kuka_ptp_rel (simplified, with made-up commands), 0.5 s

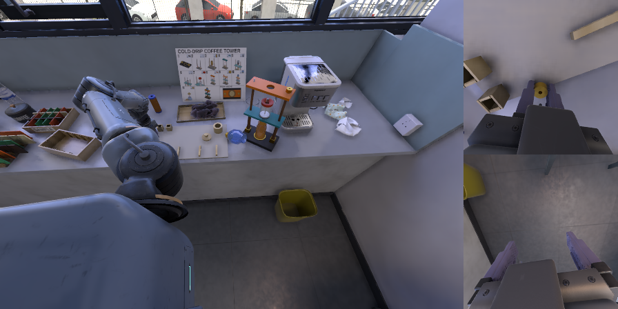R joints 17 0 3 83 -5 -100 3, 530 -256 947, 0 0 -100, 0 -100 0, 94. L joints 83 127 -139 58 -41 30 -8, -200 777 993, 0 0 -100, -65 -76 0, 25. Torso joints 595. Base. Head 81 55. Camera 172 71 1717, 9 57 -82, 99 -16 0

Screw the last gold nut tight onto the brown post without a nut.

L: PTP_REL {A1 -5.39, A2 1.78, A3 7.25, A4 5.03, A5 -2.84, A6 -1.41, A7 3.59}
L: GRIP(13.9)
